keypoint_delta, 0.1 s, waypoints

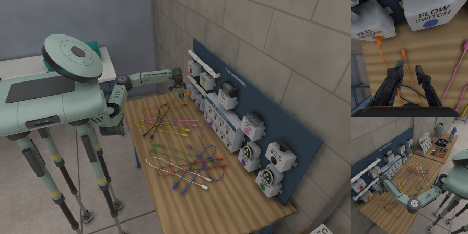R 49 961 1410, 16 95 26, 20 23 -95, 30. Base. Camera 1072, 0 63 77, 100 0 0

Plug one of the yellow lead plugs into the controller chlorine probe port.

R503497421515510472498501469 B500500500
